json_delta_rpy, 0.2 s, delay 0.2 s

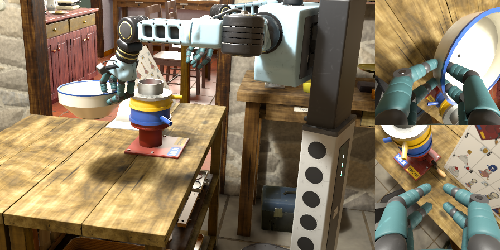R 459 -71 264, 21 50 -84, 92 -39 -1, 18, tips 18 -17 131, 19 17 131, -19 17 131, -19 -17 131. L 365 492 265, 40 -3 -92, 91 -9 40, 0, tips 19 7 130, 19 -6 130, -19 -6 130, -19 8 131. Base. Camera -511 1436 631, 52 -79 -33, -83 -56 2

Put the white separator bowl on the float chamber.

{"left": {"position": {"x": 4.3, "y": -42.2, "z": 18.5}, "rotation": {"roll": 0.2, "pitch": 0.0, "yaw": -5.1}, "index": {"index_x": 0.0, "index_y": 0.0, "index_z": 1.0}, "ring": {"ring_x": 0.0, "ring_y": -1.1, "ring_z": -1.1}}}
